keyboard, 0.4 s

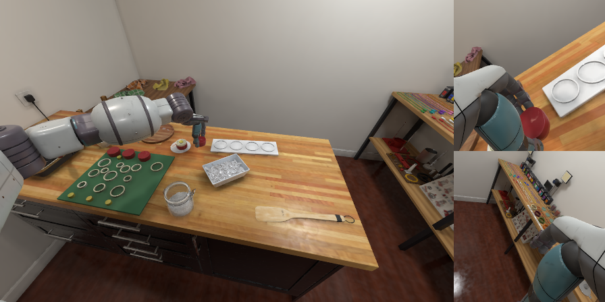R 644 216 146, 0 100 0, 85 0 53, 119, tips 21 -14 152, 30 130 154, 6 130 155. L -136 523 686, 0 100 -1, -15 -1 -99, 51, tips 21 -20 153, 30 -93 154, 6 -89 154. Base. Head 12 41. Camera 1524, 0 66 75, 100 0 0

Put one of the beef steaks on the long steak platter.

L> d64 f4 w54 e2 x15 thumb 2 1 1
